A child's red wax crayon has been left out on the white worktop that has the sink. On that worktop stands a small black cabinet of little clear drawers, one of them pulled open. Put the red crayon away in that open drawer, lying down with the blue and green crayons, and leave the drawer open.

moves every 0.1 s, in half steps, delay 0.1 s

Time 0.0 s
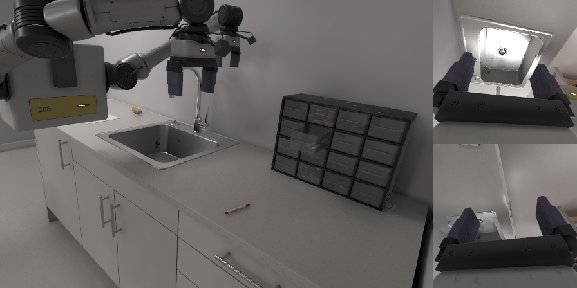C519 R487525413500600500434500425094e407496408 L510515529500600500434500425094e461490592

hold
B501500496
B503500485
B505500470
B507500456
B509501445
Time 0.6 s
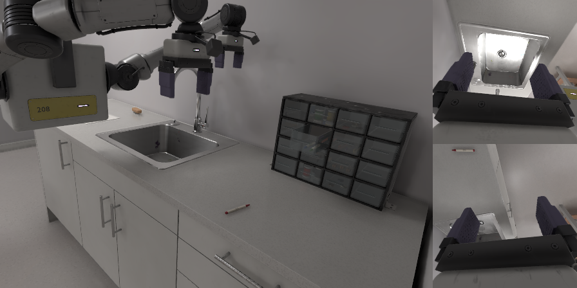C519 R481525401500600500428500431094e401496403 L514515516500600500428500430094e471490582

B511501436
B512501431
B512502429
B512503430
B511504434
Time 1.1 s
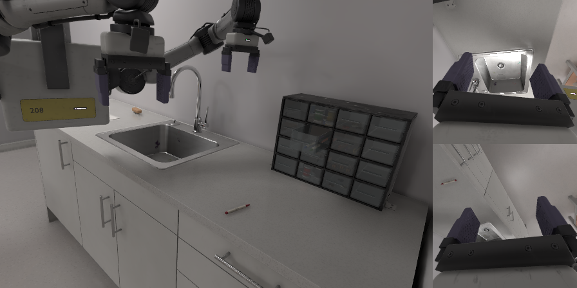C519 R459525369500600500413500451094e382496391 L520515471500600500413500451094e495490546

B510504441
B508503452
B505502465
B503501479
hold
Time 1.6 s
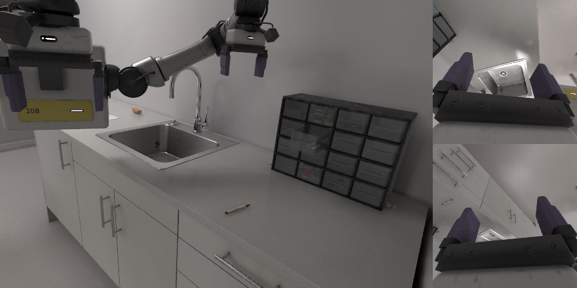C519 R441525352500600500406500466094e369496387 L518515443500600500406500466094e506490521

hold
hold
hold
hold
hold
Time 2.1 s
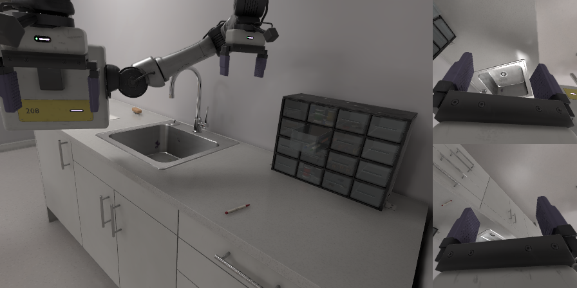C519 R441525352500600500406500466094e369496387 L518515443500600500406500466094e506490521

hold
L499516496500490500460
L501532490500478500460
L502546486500470500460
L500556484500466500460
L500560484500466500467
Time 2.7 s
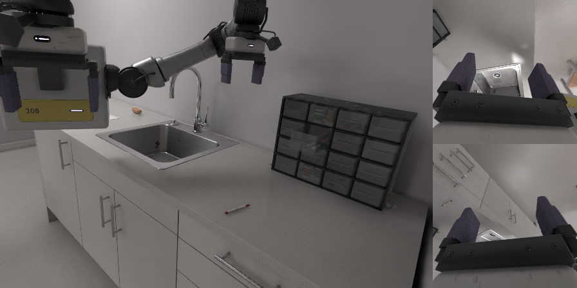C519 R441525352500600500406500466094e369496387 L518521441500600500412500453083e507491521

L500558484500466500500
L500558484500464500500
L501560482500464500500
L501560482500464500500
L500558484500464500500
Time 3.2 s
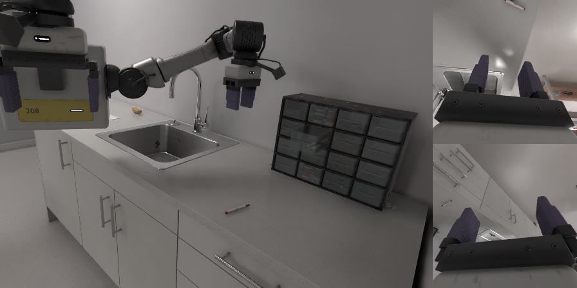C519 R441525352500600500406500466094e369496387 L518539436500600501435500424050e509493517

L500558484500464500500
L500560484500464500500
L500560484498466500500
L500558484498466500500
L500558484500464500500
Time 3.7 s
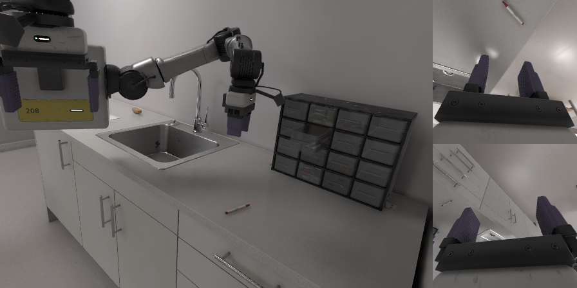C519 R441525352500600500406500466094e369496387 L518556431500600500464500407050e511495511

L500558484500464500500
L500558484500464500500
L500558484500464500500
L502560484498464500500
L502560484498466500500
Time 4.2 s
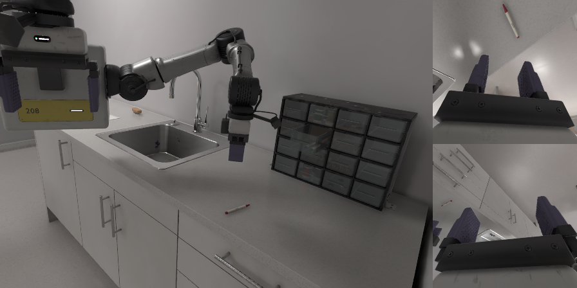C519 R441525352500600500406500466094e369496387 L518571427500600501495501400050e513495503

L500558485500466500500
L500558485500464500500
L500560485500464500500
L500558485500464500500
L501554488498464500500
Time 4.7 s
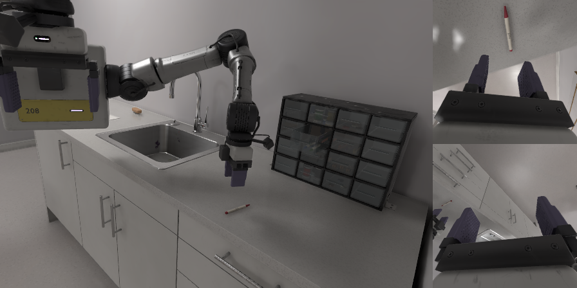C519 R441525352500600500406500466094e369496387 L518589423500600501532501405050e514499490

L501546490498466500500
L500536492500470500500
L501524494500476500500
L500512498500486500500
hold
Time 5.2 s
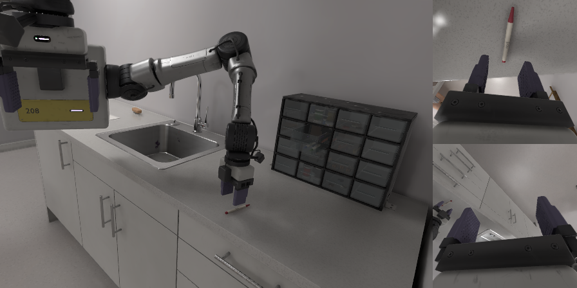C519 R441525352500600500406500466094e369496387 L519599420500600500555500417050e514501483

hold
hold
L502522500500500500468
L501542502
L501544502
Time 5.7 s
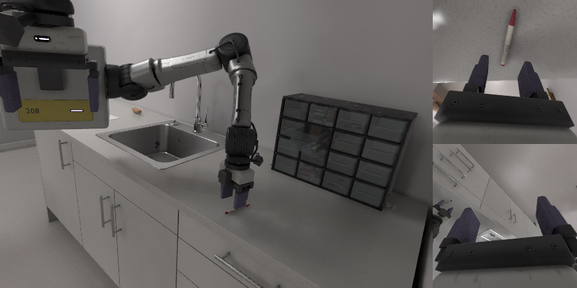C519 R441525352500600500406500466094e369496387 L519604421500600500557501418050e515503481

L500534500
L500522500
L500514500498500500500
hold
hold
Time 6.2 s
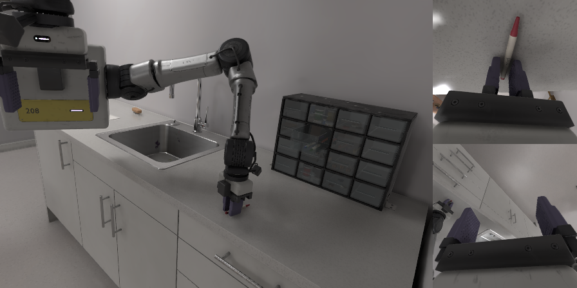C519 R441525352500600500406500466094e369496387 L519610421500600500557500418018e515506479

hold
L500500498500500500482
hold
L500500500
hold
hold
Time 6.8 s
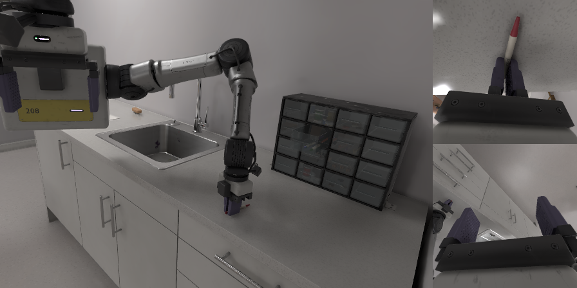C519 R441525352500600500406500466094e369496387 L519610421500600500557500418007e515506479

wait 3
L503484503500498500500
L509466506
L514444510502496500500
L517426515502494500500
L522412518502494500500e492466554
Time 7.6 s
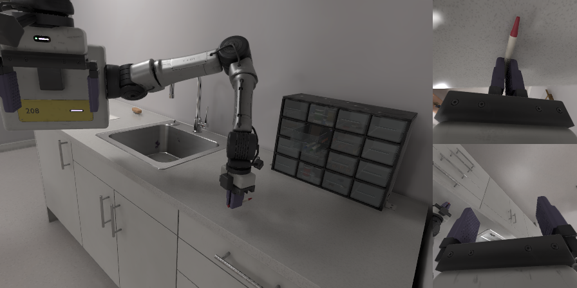C519 R441525352500600500406500466094e369496387 L521600422500600500559500419007e515501487

L527406522502494500500e490466555
L533404523502494500500e490472555
L536406528502494500500e488476553
L540408531501494502500
L543412534502494500500
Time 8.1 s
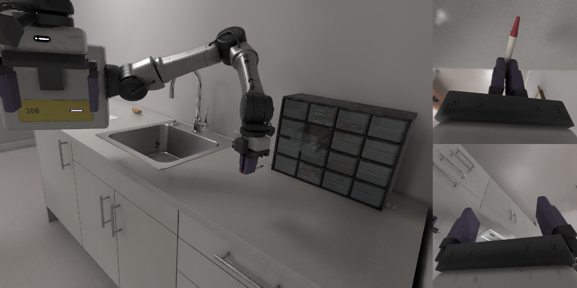C519 R441525352500600500406500466094e369496387 L529575429499600501564501423007e512494502

L550416538504494501500
L555422541504494501500
L562432547502492500500
L568442550502492500500
L574456556502494500500
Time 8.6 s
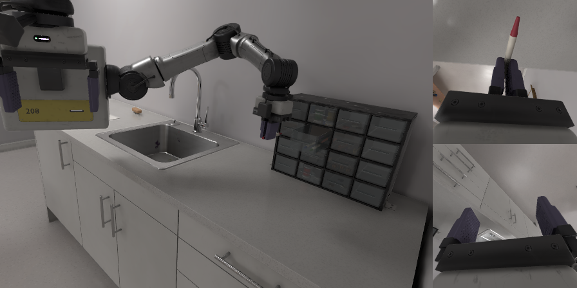C519 R441525352500600500406500466094e369496387 L545553441497600502569503427007e509492512

L578472559502494500500
L582490560502494500500e504512507
L582502560502494500500
L573514554502494500500
L560522547502494499500
